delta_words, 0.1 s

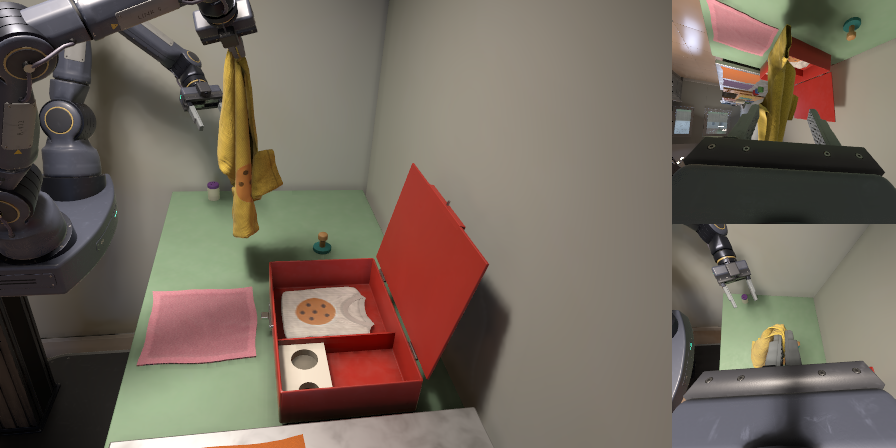R -194 219 1072, 11 69 72, 95 -28 12, 3. L -301 458 1276, 49 50 -71, 82 0 57, 70. Base. Camera 815, 4 51 86, 100 -7 0

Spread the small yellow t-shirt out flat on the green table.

R right 0 open 2 B500500500
